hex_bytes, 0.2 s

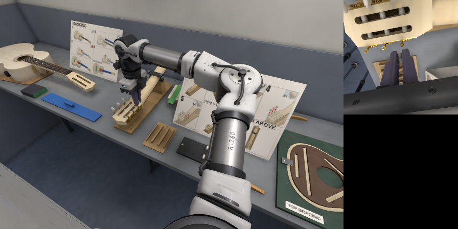R -144 433 513, 0 100 -1, 41 1 91, 7. Camera 1417, 0 71 71, 100 0 0

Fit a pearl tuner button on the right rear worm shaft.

8428158407FA80083CFF5
